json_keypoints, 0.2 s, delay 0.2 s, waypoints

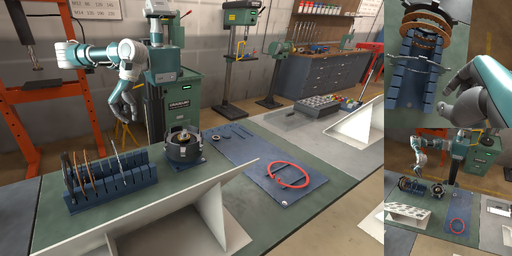R 545 -311 223, 23 26 -94, -30 -90 -32, 3, tips 16 34 124, 16 60 125, 6 43 74, -10 40 66, -22 39 59. Base. Camera 1167 -427 524, -75 45 -49, 50 86 2
{"arm": {"points": [517.4, -342.6, 335.9, 548.1, -301.1, 227.0, 541.1, -321.7, 219.6], "thumb": [15.5, 33.7, 123.9], "index": [15.6, 60.0, 125.0], "middle": [6.4, 43.3, 74.3], "ring": [-9.8, 40.4, 65.9], "little": [-21.6, 39.4, 59.3]}, "base": [0.0, 0.0, 0.000]}

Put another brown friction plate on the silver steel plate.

{"arm": {"points": [553.9, -411.9, 334.6, 568.2, -383.3, 218.3, 564.4, -405.8, 214.7], "thumb": [16.1, 33.1, 123.9], "index": [15.0, 60.3, 125.0], "middle": [6.3, 43.2, 74.3], "ring": [-9.8, 40.2, 65.2], "little": [-20.9, 39.5, 59.5]}, "base": [0.0, 0.3, 0.000]}
